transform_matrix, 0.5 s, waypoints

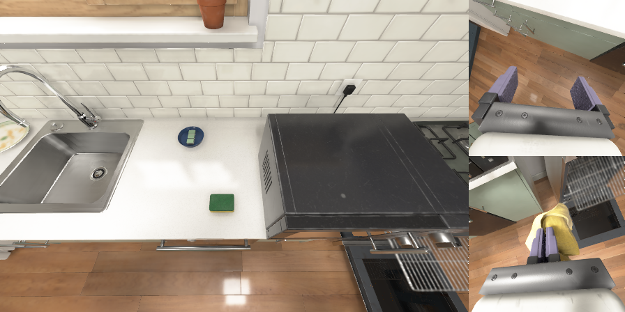R 7 -654 1079, 67 -5 -74, -8 -100 0, 3. L 4 618 1109, 38 49 -79, 33 -87 -37, 94. Base. Head 6 57. Camera 229 7 1543, 53 6 -84, 10 -99 0
right matrix: 0.739 -0.079 0.669 0.007 -0.061 -0.997 -0.050 -0.654 0.671 -0.004 -0.741 1.079; gripper: 0.003
left matrix: 0.864 0.334 0.378 0.004 0.122 -0.866 0.486 0.618 0.489 -0.373 -0.788 1.109; gripper: 0.094
base: 0.000 0.000 0.000
head: 0.105 1.002

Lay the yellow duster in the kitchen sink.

right matrix: 0.737 -0.078 0.671 0.009 -0.060 -0.997 -0.050 -0.654 0.673 -0.003 -0.740 1.079; gripper: 0.000
left matrix: 0.863 0.334 0.378 0.005 0.122 -0.866 0.485 0.617 0.490 -0.372 -0.788 1.110
base: -0.018 0.164 0.000
head: 0.102 1.002
